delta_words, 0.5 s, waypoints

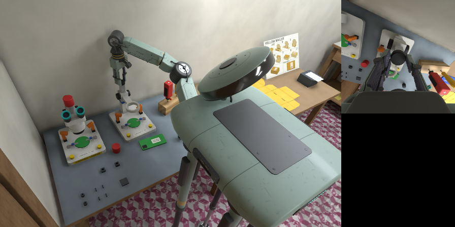R -233 770 1059, 1 100 0, 60 -1 80, 37. Base. Camera 1036, 4 69 72, 100 -6 0

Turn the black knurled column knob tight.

R right 0 tipaway 1 cw 64 close 5 B500500500
